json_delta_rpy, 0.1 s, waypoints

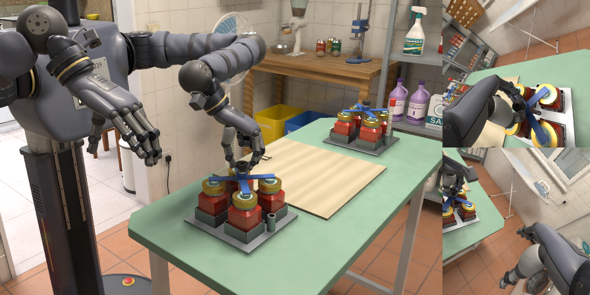R 490 -225 287, 1 0 -100, 94 34 0, 96, tips 15 -12 123, 21 106 124, 4 106 125, -13 107 122, -28 104 102. L 529 82 156, 0 0 -100, -86 -51 0, 23, tips 15 -26 124, 24 -64 126, 7 -65 126, -10 -40 63, -21 -39 57. Base. Camera 990 -634 557, -54 74 -39, 81 59 -1

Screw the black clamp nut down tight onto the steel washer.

{"right": {"position": {"x": -0.8, "y": -0.5, "z": 0.2}}, "left": {"position": {"x": 0.1, "y": 0.5, "z": -0.1}, "rotation": {"roll": 0.1, "pitch": 0.1, "yaw": -34.8}, "grip": 0.09, "thumb": {"thumb_x": 0.8, "thumb_y": -12.2, "thumb_z": -2.8}, "index": {"index_x": -1.0, "index_y": 6.0, "index_z": -1.6}, "middle": {"middle_x": -0.5, "middle_y": 8.7, "middle_z": -3.2}, "ring": {"ring_x": 0.1, "ring_y": -0.5, "ring_z": -4.9}, "little": {"little_x": 0.5, "little_y": -0.8, "little_z": -3.9}}}
